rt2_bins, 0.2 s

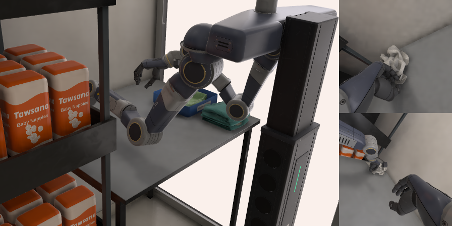R 546 9 968, 29 24 -93, 71 59 37, 23, tips 15 28 124, 21 66 126, 4 66 126, -12 66 122, -28 68 110. L 667 294 813, 11 5 -99, -89 -43 -12, 12, tips 16 -38 121, 21 -64 124, 4 -67 124, -13 -67 121, -28 -68 110. Base. Camera -556 1014 1560, 61 -66 -44, -71 -70 6

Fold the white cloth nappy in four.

0 128 128 128 128 128 128 195 128 128 128 128 128 128 128 128 128 128 128 128 128 128 128 129 128 128 128 128 128 252 128 126 127 128 131 128 128 130 127 128 131 128 128 130 128 128 128 128
